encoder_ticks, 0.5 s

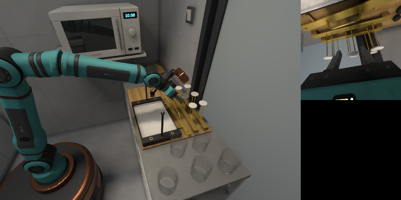R joints 18 11 96 4 27 -6, 876 -262 934, 69 -19 -70, 26 96 0, 59. Base. Camera 421 -724 1420, 39 67 -63, 85 -52 -3
2257,2173,3144,2099,2358,1978,59,0,0,2048

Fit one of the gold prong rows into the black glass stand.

2256,2205,3132,2100,2342,1977,43,0,0,2048
